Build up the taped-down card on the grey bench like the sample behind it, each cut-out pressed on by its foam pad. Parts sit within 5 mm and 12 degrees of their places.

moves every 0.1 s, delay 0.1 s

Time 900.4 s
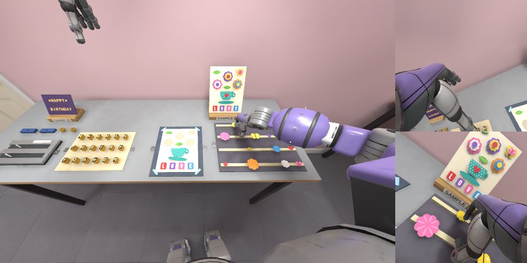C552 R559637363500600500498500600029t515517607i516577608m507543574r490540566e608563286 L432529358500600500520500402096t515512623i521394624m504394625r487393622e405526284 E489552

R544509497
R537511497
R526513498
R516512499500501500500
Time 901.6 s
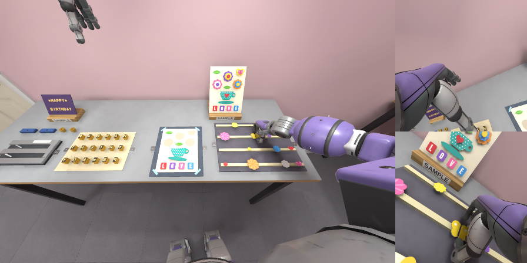C552 R582648361500600500499500600029t515517607i516577608m507543574r490540566e613560280 L432528358500600500520500402096t515512623i521394624m504394625r487393622e405526284 E489552

R499504500
hold
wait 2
Rt502506500i501494500
Rt502512500i501489500
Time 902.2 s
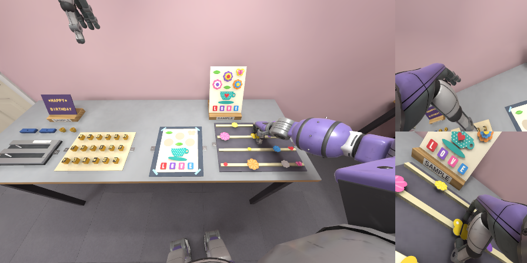C552 R582649361500600500499500600029t515517607i516577608m507543574r490540566e613561280 L432528358500600500520500402096t515512623i521394624m504394625r487393622e405526284 E489552

Rt502512499i502488500
Ri501495500
R501501500t499496499i500499499
Rt499498499i500497498m500500497r500500498
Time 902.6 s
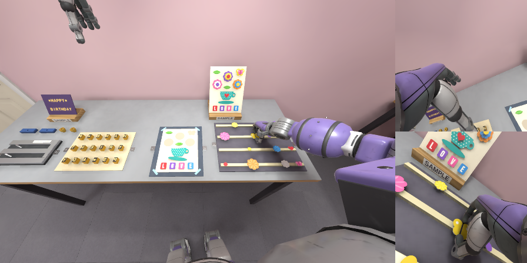C552 R582649361500600500499500600018t517524608i517569609m507543574r490540566e613561280 L432528358500600500520500402096t515512623i521394624m504394625r487393622e405526284 E489552

R500499500t499498499r500500497
R500495499t500501499i501495499m500500497
R497489500t500502499m500500497r500500497
R492484501t500503499m500500497r500500497
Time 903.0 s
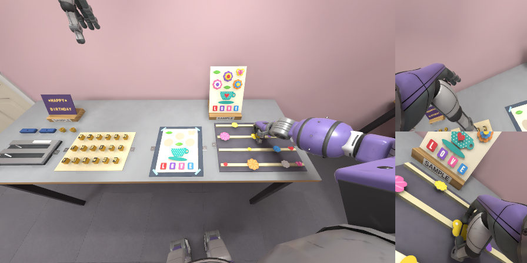C552 R582649361500600500499500600020t516521607i517568607m507543572r490540564e613561280 L432528358500600500520500402096t515512623i521394624m504394625r487393622e405526283 E489552

R484482502m500500497
R475483503m500500497r500501498
R463485504m500501498
R453487505e486508516
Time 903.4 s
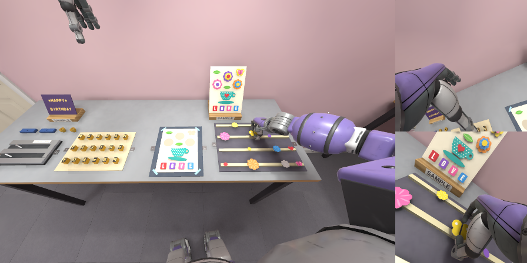C552 R576641361500600500499500600019t517522607i517568608m507544568r490540560e613559280 L432528358500600500520500402096t515512623i521394624m504394625r487393622e405526284 E489552

R447491505
R446493506
R445497505
R446498505
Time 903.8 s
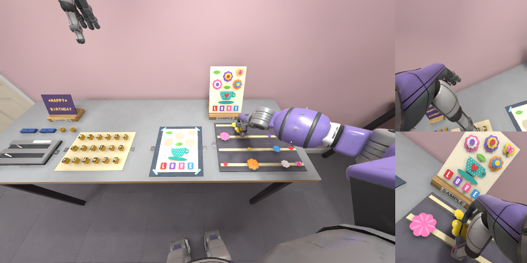C552 R558637363500600500499500600019t517522607i517568608m507544566r490541560e606565288 L432528358500600500520500402096t515512623i521394624m504394625r487393622e405526284 E489552

R445500505
R446500505e464514521
R445501505
R447502505
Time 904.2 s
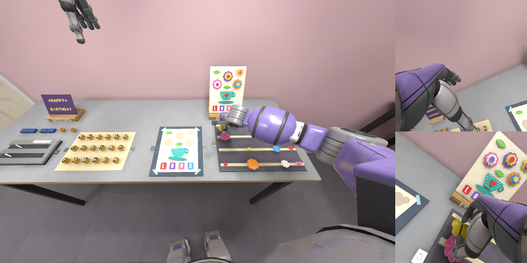C552 R532637366500600500499500600019t517522607i517568608m507544566r490541560e592572296 L432528358500600500520500402096t515512623i521394624m504394625r487393622e405526284 E489552

R446505505
R447507505
R450511505e454508511
R458514504
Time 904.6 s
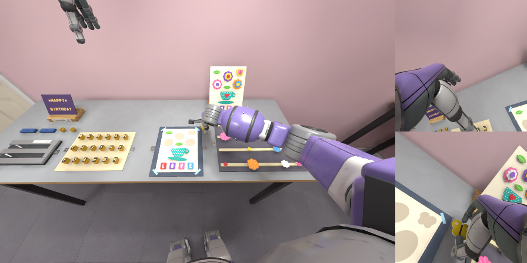C552 R510639368500600500499500600019t517522607i517568608m507544566r490541560e573578302 L432528358500600500520500402096t515512623i521394624m504394625r487393622e405526284 E489552

R470514503
R479516501
R489513501
R496508500
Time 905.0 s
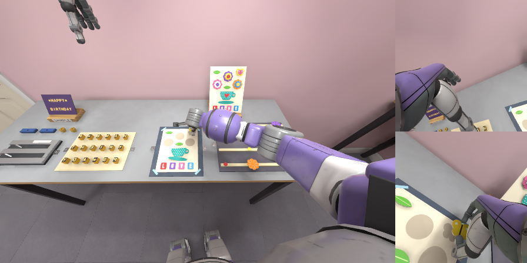C552 R496645369501600500499500600019t517522607i517568608m507544566r490541560e559580304 L432528358500600500520500402096t515512623i521394624m504394625r487393622e405526284 E489552

R499502500
hold
hold
R501506501
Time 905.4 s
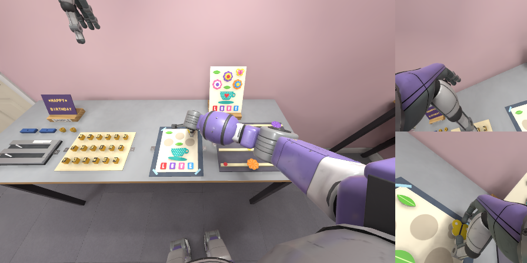C552 R495647369500600500499500600019t517522607i517568608m507544566r490541560e557581304 L432528358500600500520500402096t515512623i521394624m504394625r487393622e405526284 E489552

R502513501
R501513500499501501500
R500508500
R499506500500500500500
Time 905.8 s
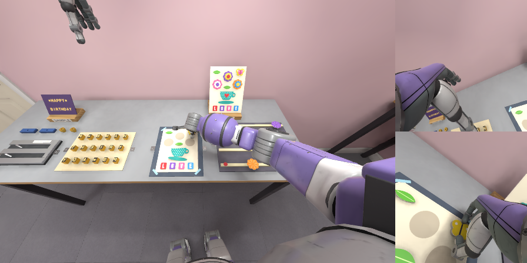C552 R495650370500600500500500600019t517522607i517568608m507544566r490541560e556582303 L432528358500600500520500402096t515512623i521394624m504394625r487393622e405526284 E489552

R500507500
hold
hold
hold
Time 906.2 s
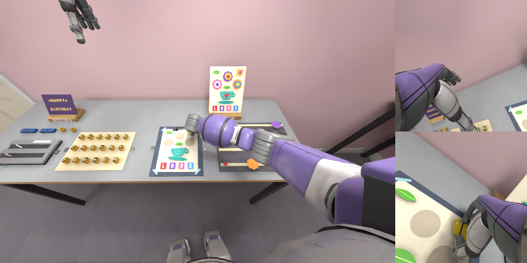C552 R495652370500600500500500600019t517523606i517568608m507544566r490541560e555583303 L432528358500600500520500402096t515512623i521394624m504394625r487393622e404526284 E489552

hold
Rt500501500i500496499r500501499
Ri500499500r500500499
Rt500499500i500501500r500499500
Rt500498500r500499501
Rt500497500i500502500r500500501
Rt500497500i500503500
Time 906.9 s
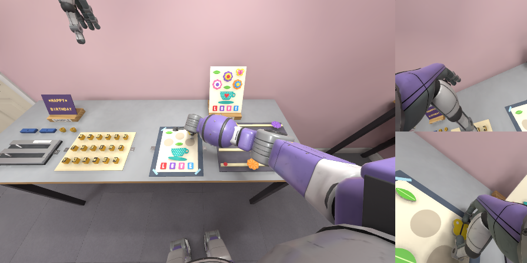C552 R495652370500600500500500600020t517522606i517569607m507544566r490541559e555583303 L432528358500600500520500402096t515512623i521394624m504394625r487393622e405526284 E489552

Rt499496501i499505501
Rt499498500i499506501
hold
hold
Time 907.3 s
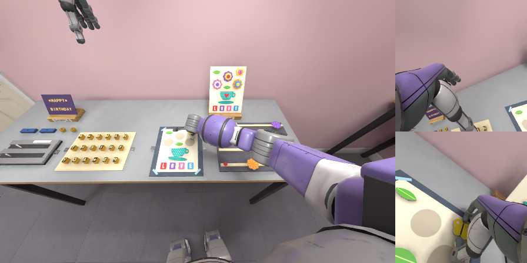C552 R495652370500600500500500600026t516518606i517573607m507544566r490541560e555583303 L432528358500600500520500402096t515512623i521394624m504394625r487393622e405526284 E489552

Rt501500500i500503501
Rt502500500
hold
Rt500497501i499507501m500500502r500500501
R500497500t498494504i498511505m500499505r500499504
R501492500500499500500t498493505i498512506m500499505r500499505
R505484498500498500500i498508505m500499505
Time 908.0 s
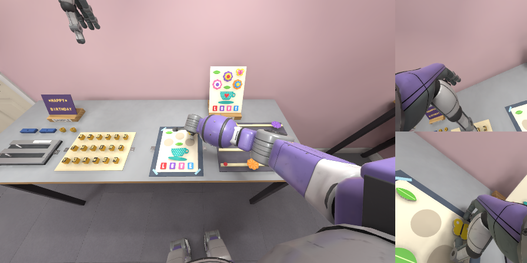C552 R495652369500600500500500600031t517516607i516579608m507544569r490541561e555583303 L432528358500600500520500402096t515512623i521394624m504394625r487393622e405526284 E489552

R510478494500497500500t499499501i499499501r500500502e523491504
R518477488500496500500i500495499r500500501
R526479483499495500500m500500501r500500501
R535482476499494500500
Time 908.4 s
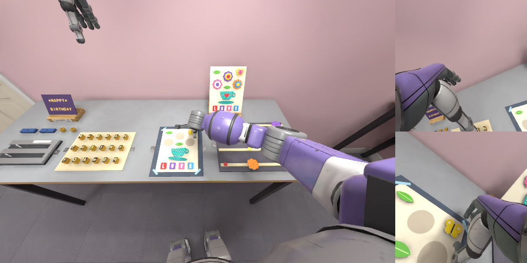C552 R499644367500600501496499600036t515512611i514584613m507543573r490540565e564580304 L432528358500600500520500402096t515512623i521394624m504394625r487393622e405526284 E489552

R541485472499494500500
R545490470500494500500
R546494469500493500500
R546498469499493500500
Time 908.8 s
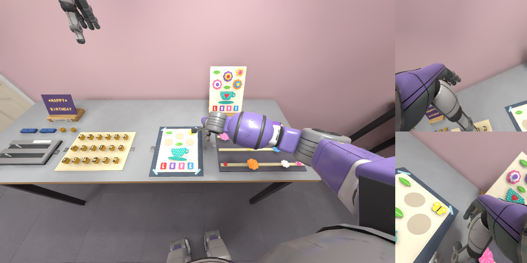C552 R513638358500600500488500599035t515512611i515582612m507543574r490540566e585576297 L432528358500600500520500402096t515512623i521394624m504394625r487393622e405526284 E489552

R545499469499493500500e546477475
R544500470499494500500e543473474
R545501470499494500500
R546502470500493500500
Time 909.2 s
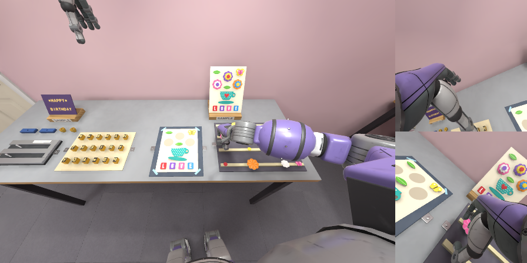C552 R534637343500600500477500597035t515512611i515582612m507543574r490540566e605567286 L432528358500600500520500402096t515512623i521394624m504394625r487393622e405526284 E489552

R544503470500493500500
R545504469499494500500
R544506470499494500500
R538509474499494500500
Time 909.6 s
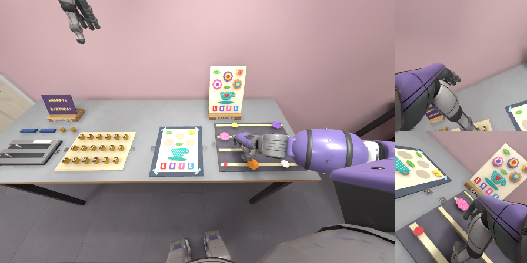C552 R553638330500600500468500595035t515512611i515582612m507543574r490540566e619554273 L432528358500600500520500402096t515512623i521394624m504394625r487393622e405526284 E489552

R530510479500495500500
R522511486500497500500
R514511491500498500500
R507508496
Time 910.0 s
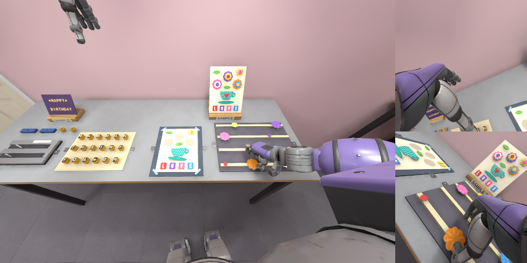C552 R566642321500600500461500592035t515512611i515582612m507543574r490540566e624545267 L432528358500600500520500402096t515512623i521394624m504394625r487393622e405526284 E489552

hold
hold
hold
R500507500
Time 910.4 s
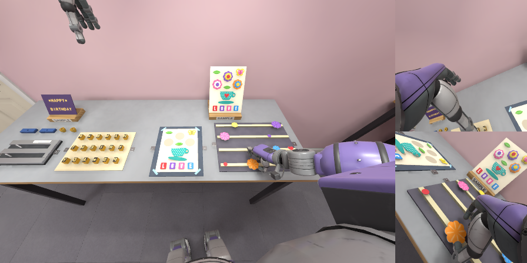C552 R568644320500600500461500592035t515512611i515582612m507543574r490540566e624545266 L432528358500600500520500402096t515512623i521394624m504394625r487393622e405526284 E489552

R500513500
R500513499
R499509499
hold
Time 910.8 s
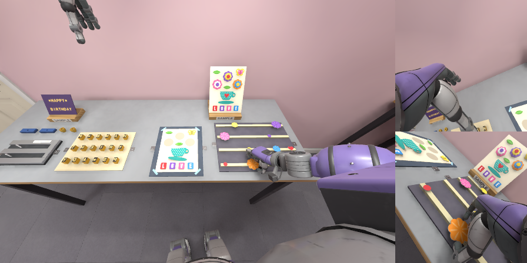C552 R568648320500600500461500592035t515512611i515582612m507543574r490540566e623548267 L432528358500600500520500402096t515512623i521394624m504394625r487393622e405526284 E489552

hold
hold
Rt501505496i501495496
hold
Ri501495497
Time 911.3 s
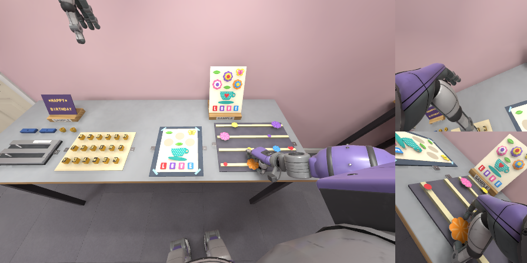C552 R568649320500600500461500592033t515513610i515580611m507543574r490540566e623549267 L432528358500600500520500402096t515512623i521394624m504394625r487393622e405526284 E489552

Rt500499502i500500501
Rt500500502i500498501m500500497r500500497
hold
Rt500503499i500497498m500500497r500500497
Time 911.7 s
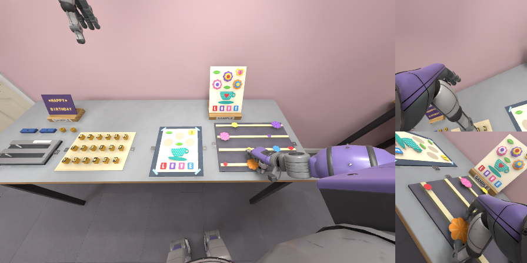C552 R568648320500600500461500592030t515516609i516578609m507543573r490540565e623549267 L432528358500600500520500402096t515512623i521394624m504394625r487393622e405526284 E489552

Rm500500497r500500497
Rm500500497
Ri500498499m500500497r500501498
Rr500501498
R500498501m500501498
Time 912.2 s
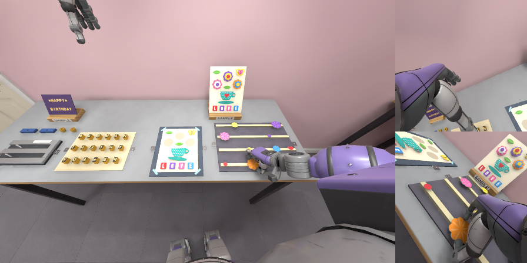C552 R568649320500600500461500592030t515516608i516577608m507543569r490540561e623549267 L432528358500600500520500402096t515512623i521394624m504394625r487393622e405526284 E489552

R500495501
R498490501
R494485503
R487483506
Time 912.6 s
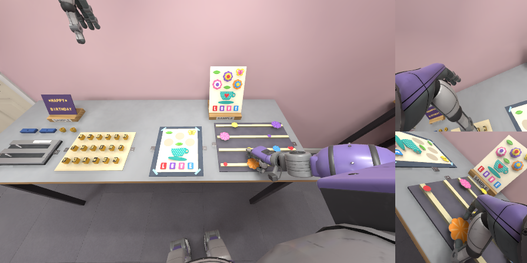C552 R568646320500600500461500592030t515516608i516578608m507544566r490541559e623548267 L432528358500600500520500402096t515512623i521394624m504394625r487393622e405526284 E489552

R478484510
R468486514
R460488518
R455491520e482526524
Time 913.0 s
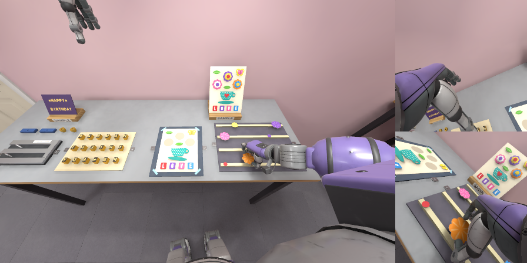C552 R559640324500600500461500592030t515516608i516578608m507544566r490541559e622549269 L432528358500600500520500402096t515512623i521394624m504394625r487393622e405526284 E489552

R453494521
R453497522
R455499520
R454499521
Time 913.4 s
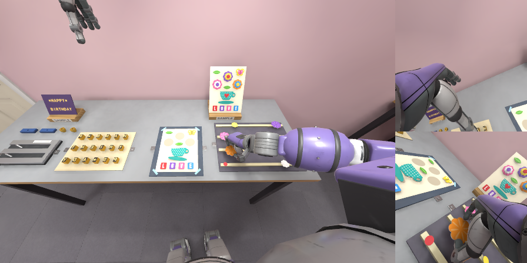C552 R540637333500600500461500592030t515516608i516578608m507544566r490541559e613561280 L432529358500600500520500402096t515512623i521394624m504394625r487393622e405526284 E489552

R453500521
R453501521e462520527
R454502520
R454504520
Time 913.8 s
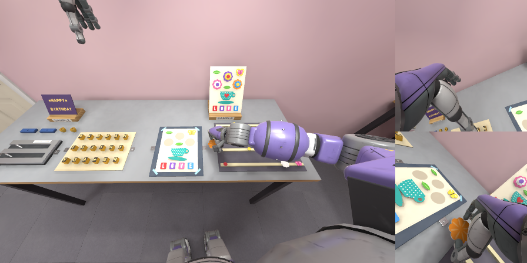C552 R520637342500600500461500592030t515516608i516578608m507544566r490541559e598571291 L432529358500600500520500402096t515512623i521394624m504394625r487393622e405526284 E489552

R453508520
R458510519
R465513516
R473515512
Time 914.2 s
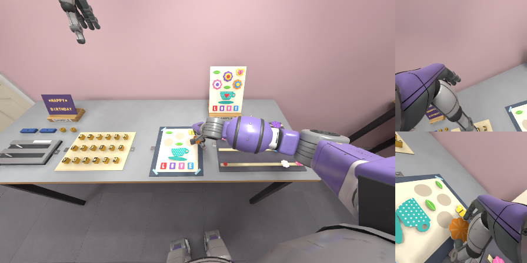C552 R502640350500600499461501592030t515516608i516578608m507544566r490541559e580578299 L432529358500600500520500402096t515512623i521394624m504394625r487393622e405526284 E489552

R483516508
R491513504
hold
R499501500
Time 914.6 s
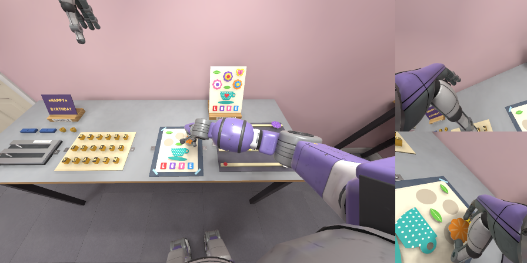C552 R493646354500600500461500592030t515516608i516578608m507544566r490541559e570582300 L432529358500600500520500402096t515512623i521394624m504394625r487393622e405526284 E489552

hold
hold
R500507501500499500500e499499502
R500513502500498500500
R500513502
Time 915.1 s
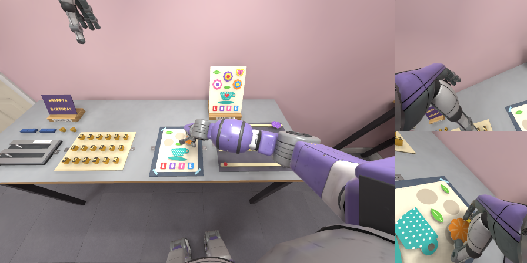C552 R493647354500600500461500592030t515516608i516578608m507544566r490541559e570582301 L432529358500600500520500402096t515512623i521394624m504394625r487393622e405526284 E489552

R500509500
R500507499
R500506500
R500506500
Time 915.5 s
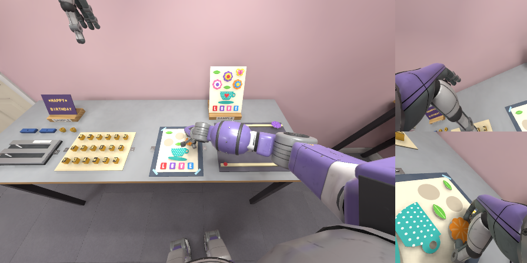C552 R493652354500600500459500591030t515516608i516578608m507544566r490541559e569582300 L432528358500600500520500402096t515512623i521394624m504394625r487393622e405526284 E489552

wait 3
Rt501502500i500499500
Rt500501500
Rt500499501i500501500
Rt500498502i500501501
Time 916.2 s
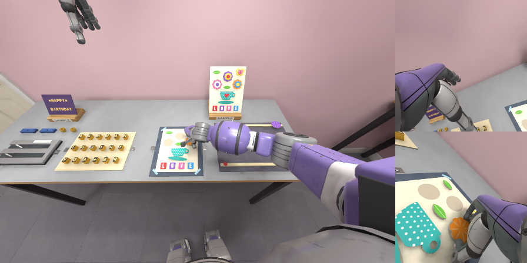C552 R493652354500600500459500591030t515516607i516578607m507544566r490541559e568583300 L432529358500600500520500402096t515512623i521394624m504394625r487393622e404526284 E489552

Rt499497503i499502503
Rt499497505i499503505
Rt499496507i499503506
Ri499505505
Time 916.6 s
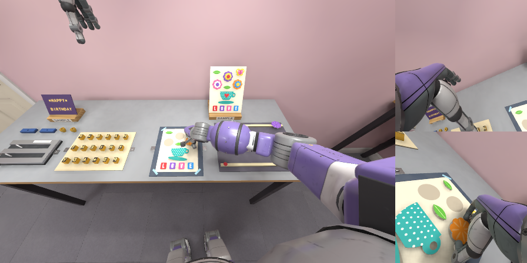C552 R492652355500600500459500591032t514514609i515579610m507544566r490541559e568583300 L432528358500600500520500402096t515512623i521394624m504394625r487393622e405526284 E489552

Rt500496505
Rt500495504i500505502
R503507499i500505502
R503496499t500494503
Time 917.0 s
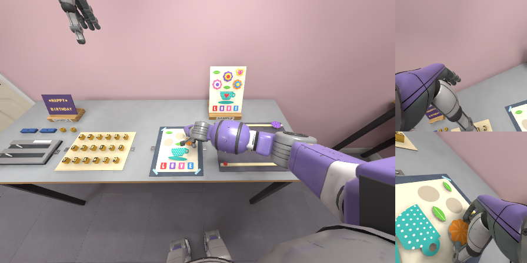C552 R492651355500600500459500591034t514514613i515581614m507544566r490541559e568582301 L432529358500600500520500402096t515512623i521394624m504394625r487393622e405526284 E489552

R503486499
R501485500i500500499
Rt501501498i500498499m500499504r500499503
Rm500499505r500499505
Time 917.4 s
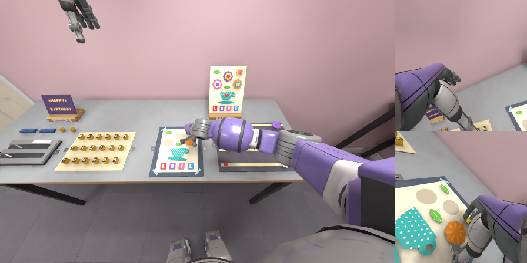C552 R493646354500600500459500591041t514508616i515584615m507544566r490541559e570581301 L432528358500600500520500402096t515512623i521394624m504394625r487393622e404526284 E489552

Rt501502498m500500506r500499505
R501499501t500503496i500498497m500500505r500500504
R505493501500501500500t500503500i500496500m500500503
R511487502500503500500t500502498i500498498
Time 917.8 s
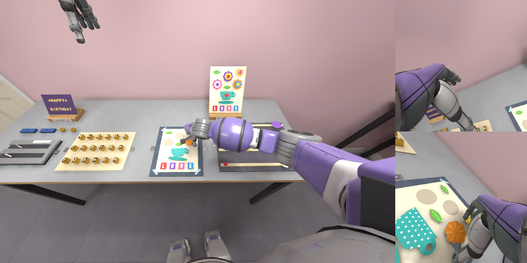C552 R493646354500600500459500591036t515512612i515582613m507543573r490540565e571581301 L432528358500600500520500402096t515512623i521394624m504394625r487393622e405526284 E489552

R519485504500505500500
R529486507499506500500e522489499
R540488509499507500500e528487497
R547490511500508500500e531487493
